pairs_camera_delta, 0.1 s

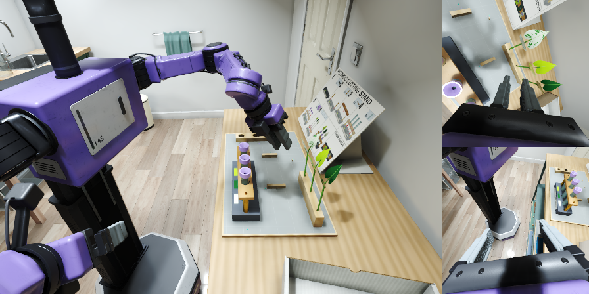R -214 155 398, -4 11 99, 94 -33 8, 94. L 172 -9 686, 56 66 49, 69 -5 -73, 24. Base. Camera 1449, -6 -82 -57

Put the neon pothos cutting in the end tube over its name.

R: position x=+0 y=+0 z=+0 rotation rx=+0.1 ry=+0.0 rz=+0.0 | L: position x=+37 y=-1 z=-18 rotation rx=-10.6 ry=-17.1 rz=-9.5 | base forward=+0 left=+0 turn_left=+0.0
